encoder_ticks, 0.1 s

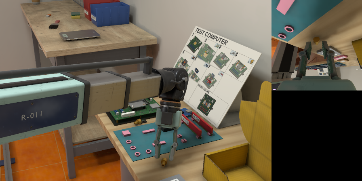R joints -25 79 116 116 -13 -104 -28, 600 202 32, -29 -38 -88, 79 -61 0, 31. Torso joints 695. Base. Camera 205 -542 628, 34 84 -42, 93 -38 -1
1763,2948,116,116,1900,862,1729,31,695,0,0,2048

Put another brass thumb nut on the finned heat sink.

1764,2937,117,117,1901,874,1731,31,695,0,0,2048
